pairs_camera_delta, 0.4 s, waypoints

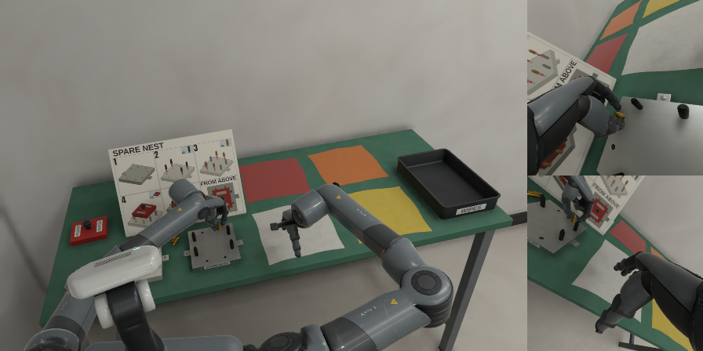R 86 187 1218, 6 82 57, -19 -56 81, 96, tips 17 -13 122, 29 106 123, 6 107 125, -18 107 121. L -154 162 1380, 5 82 57, -52 51 -69, 6, tips 17 -31 123, 25 -64 124, 6 -43 73, -13 -40 65. Base. Camera 1778, -6 -82 -58

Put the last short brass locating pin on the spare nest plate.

R: position x=+0 y=+0 z=+0 | L: position x=+0 y=-6 z=-4 grip=+7 thumb thumb_x=-1 thumb_y=+5 thumb_z=+1 index index_x=+0 index_y=-3 index_z=+1 middle middle_x=+0 middle_y=+0 middle_z=+2 ring ring_x=+0 ring_y=+0 ring_z=+2
